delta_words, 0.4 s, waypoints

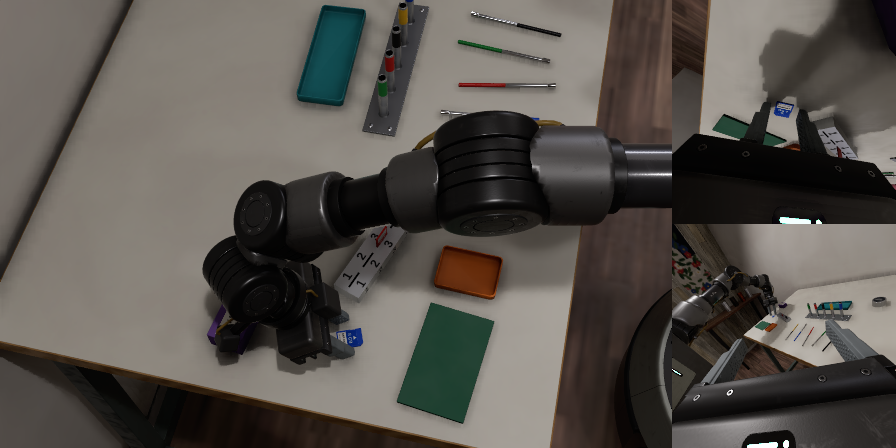R 471 816 999, -84 12 -53, -50 18 84, 110. L -72 1069 459, 44 90 6, -14 0 99, 37. Camera 1088, -6 86 50, 100 7 0

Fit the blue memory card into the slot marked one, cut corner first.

R right 0 L down 4 near 1 close 6
